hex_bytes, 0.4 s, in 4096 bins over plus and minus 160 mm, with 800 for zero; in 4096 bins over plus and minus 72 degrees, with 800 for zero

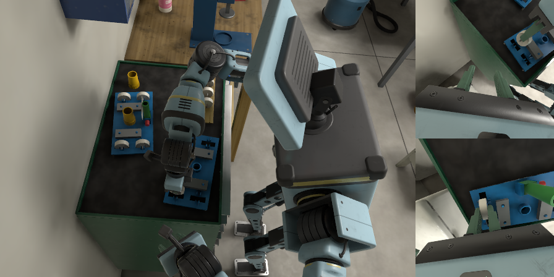R -28 940 422, -1 100 0, 16 0 99, 15. L -33 899 238, -34 82 45, 81 2 58, 44. Base. Camera 1023, 6 84 54, 100 -7 0

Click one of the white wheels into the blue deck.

8087EF8217FB7FB802FFF80080080080080080098B800800800
